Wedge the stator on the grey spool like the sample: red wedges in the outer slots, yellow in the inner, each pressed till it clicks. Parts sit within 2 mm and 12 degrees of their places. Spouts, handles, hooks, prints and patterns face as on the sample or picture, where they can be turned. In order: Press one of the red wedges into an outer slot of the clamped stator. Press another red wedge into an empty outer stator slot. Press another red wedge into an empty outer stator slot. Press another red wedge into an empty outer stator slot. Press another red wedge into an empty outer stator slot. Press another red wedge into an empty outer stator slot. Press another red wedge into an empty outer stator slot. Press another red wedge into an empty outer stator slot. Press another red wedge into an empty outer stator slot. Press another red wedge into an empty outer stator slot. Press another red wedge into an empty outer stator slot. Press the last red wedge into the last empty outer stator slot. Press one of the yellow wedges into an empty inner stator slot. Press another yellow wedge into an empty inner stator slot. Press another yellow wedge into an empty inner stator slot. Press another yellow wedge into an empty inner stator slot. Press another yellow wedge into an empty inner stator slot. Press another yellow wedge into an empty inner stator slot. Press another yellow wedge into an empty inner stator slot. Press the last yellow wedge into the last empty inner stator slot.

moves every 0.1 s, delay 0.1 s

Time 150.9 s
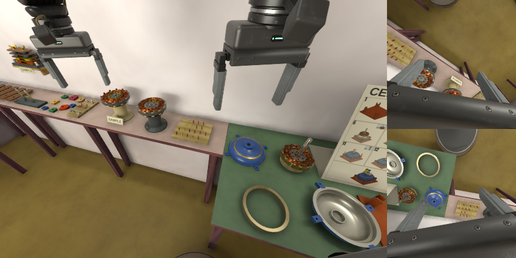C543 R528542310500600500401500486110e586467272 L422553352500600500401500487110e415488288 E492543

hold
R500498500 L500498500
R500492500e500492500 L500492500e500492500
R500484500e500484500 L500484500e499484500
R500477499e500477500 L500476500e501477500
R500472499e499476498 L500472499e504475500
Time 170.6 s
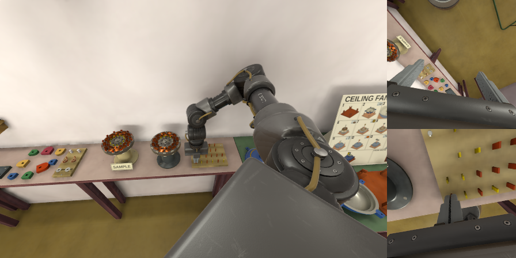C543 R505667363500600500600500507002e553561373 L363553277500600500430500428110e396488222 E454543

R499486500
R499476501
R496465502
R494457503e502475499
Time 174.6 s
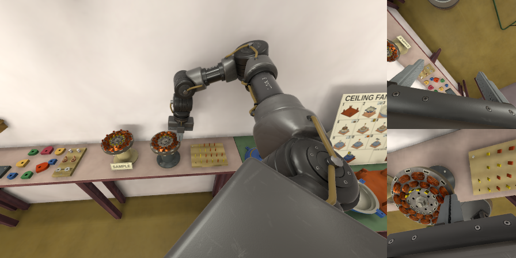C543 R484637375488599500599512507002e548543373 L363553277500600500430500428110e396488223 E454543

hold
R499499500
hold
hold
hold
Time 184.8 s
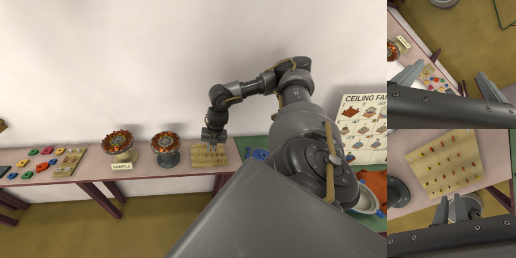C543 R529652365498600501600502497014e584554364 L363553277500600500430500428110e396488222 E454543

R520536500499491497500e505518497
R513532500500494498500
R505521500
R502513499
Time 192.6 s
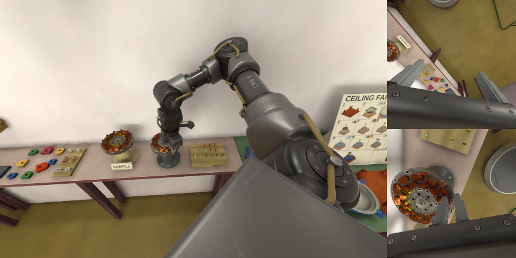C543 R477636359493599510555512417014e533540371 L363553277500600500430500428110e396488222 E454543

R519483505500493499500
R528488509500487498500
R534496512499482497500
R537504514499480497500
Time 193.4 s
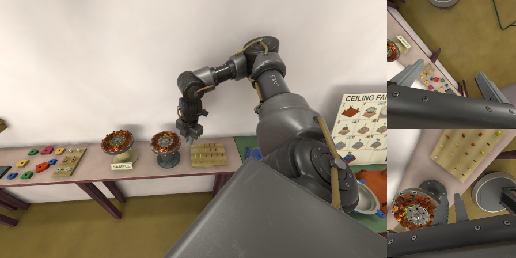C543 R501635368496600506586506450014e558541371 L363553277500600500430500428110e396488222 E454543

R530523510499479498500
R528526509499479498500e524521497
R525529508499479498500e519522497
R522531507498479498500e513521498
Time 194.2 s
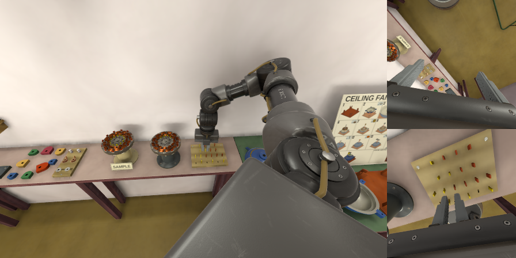C543 R518657373500600500600500500014e569556370 L363553277500600500430500428110e396488222 E454543

R504523501500495500500
R502514500
R500507500
hold
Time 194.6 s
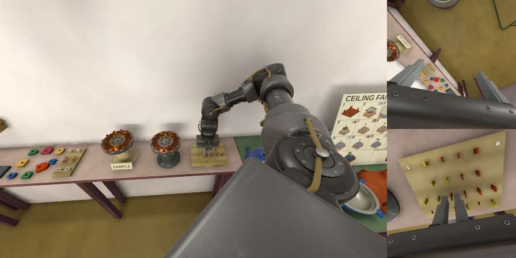C543 R519666374500600500600500507014e568560370 L363553277500600500430500428110e396488222 E454543

hold
R500500499500500500486
hold
hold
hold
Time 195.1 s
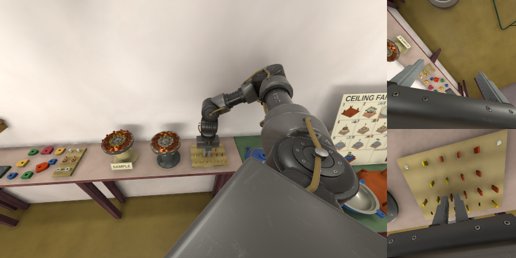C543 R519666374500600500600500507003e568560370 L363553277500600500430500428110e396488222 E454543

hold
R500498500
R500495500
R499489500500501500500
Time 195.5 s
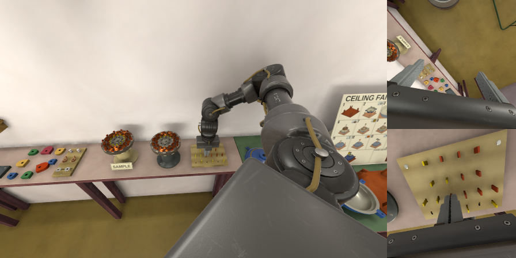C543 R519665374500600500600500507002e568559370 L363553277500600500430500428110e396488222 E454543

R499481500
R497473499500505500500
R495467498500510500500
R493465497500516500500
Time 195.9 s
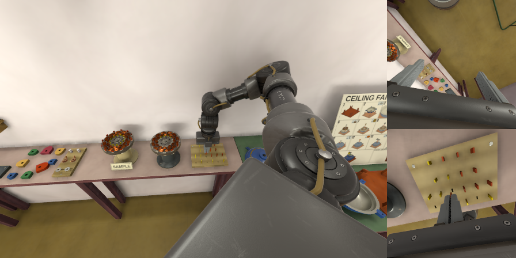C543 R518655373499600500600501500002e571556369 L363553277500600500430500428110e396488222 E454543

R491464496500519499500
R487464495499520499500e494481502
R484466495499520500500
R481467494500521500500
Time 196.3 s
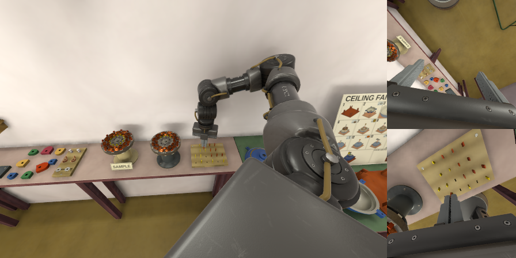C543 R513642372500600500596500473002e569549370 L363553277500600500430500428110e396488222 E454543

R478469492500521500500e482480503
R476472491500521499500e476475503
R474474491500521500500e474476502
R472477490500521500500e472476501
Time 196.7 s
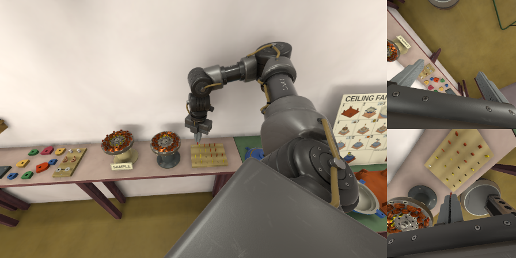C543 R503628368500600500582500443002e561540371 L363553277500600500430500428110e396488222 E454543

R470479490500520500500e471478501
R469482489500520500500e468483500
R467485489499521500500e469487500
R466488489500521500500e466489499
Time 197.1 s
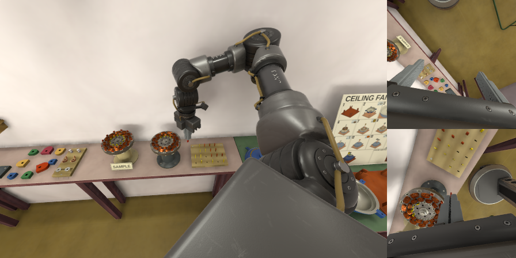C543 R492622364500600500566500425002e548533371 L363553277500600500430500428110e396488222 E454543

R464492488500521500500e463486497
R464497487500521500500e461487495
R464502487500521500500e461493495
R467508488500521501500
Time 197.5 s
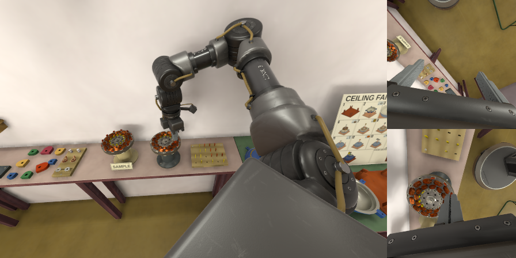C543 R478620360501600500542500409002e533528369 L363553277500600500430500428110e396488223 E454543

R471515490500521501500
R479519493500520501500
R487520496500519500500
R494516497500515500500
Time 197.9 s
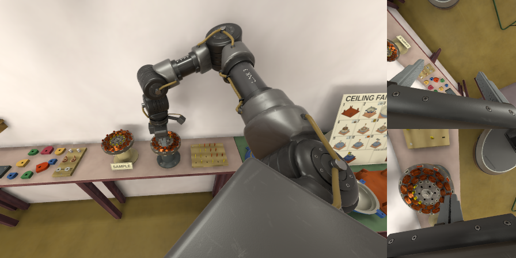C543 R468628356500600500512500401002e523533369 L363553277500600500430500428110e396488222 E454543

R498510499500509500500
R500504500
R500502500500501500500
hold
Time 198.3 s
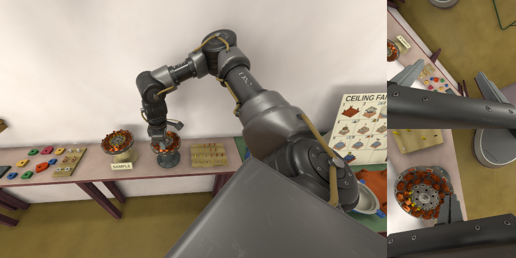C543 R468630356500600500507500400002e522536369 L363553277500600500430500428110e396488222 E454543

R500500499
hold
R500500500500500500504
R501501500
R501503499
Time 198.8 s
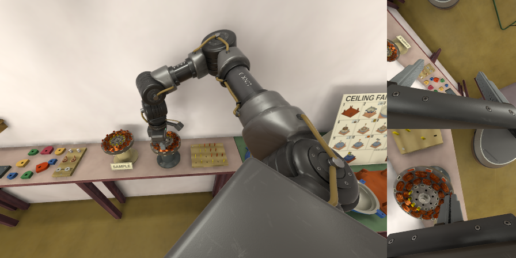C543 R468630356500600500507500400002e522536369 L363553277500600500430500428110e396488222 E454543

R501504499502500500500
R500505500503500500500
R499506500503500501500
R500506500503500501500
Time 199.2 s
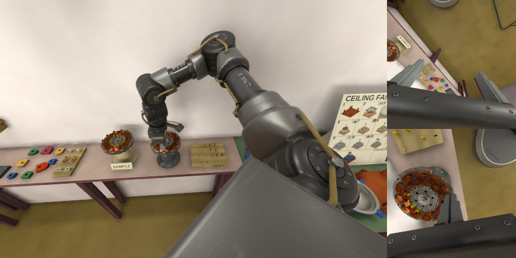C543 R468632356500600503506502400002e521537369 L363553277500600500430500428110e396488222 E454543

R500506500503500500500
R500506500504500500500
R500506500
R501506500503500500500
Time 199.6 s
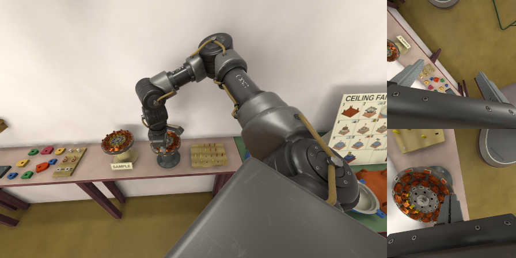C543 R468634356500600507506507400002e519538369 L363553277500600500430500428110e396488222 E454543

R501506501502500500500
R500506501502500500500
R500507501502500500500e496499499
R500507500502500500500e495501499
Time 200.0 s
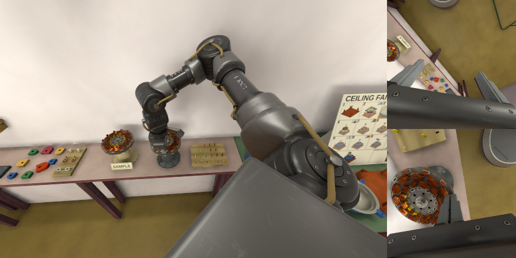C543 R468636356499599510506510401002e518539369 L363553277500600500430500428110e396488223 E454543

R500509501502500500500e495503499
R501507501e498503500
R501505501e499503500
R501503501500500500500
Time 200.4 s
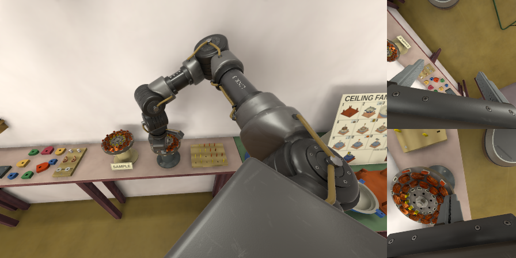C543 R468637357499599512506512401002e517539369 L363553277500600500430500428110e396488223 E454543

R501500501
R501498501
hold
hold
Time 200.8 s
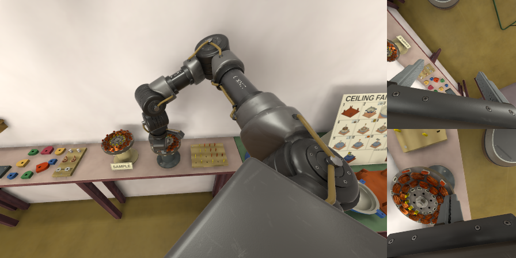C543 R468637356499599512506512401002e518538369 L363553277500600500430500428110e396488222 E454543

R500500500500500500500
hold
hold
hold
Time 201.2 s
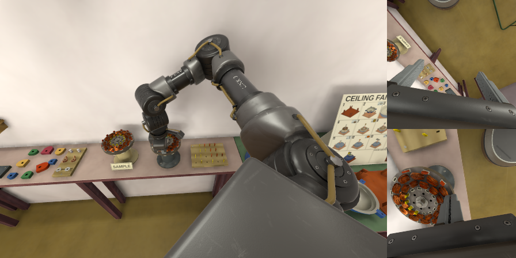C543 R468637356499599511506511401002e518539369 L363553277500600500430500428110e396488222 E454543

hold
R501500500500500500512
hold
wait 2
R500498500501500500500
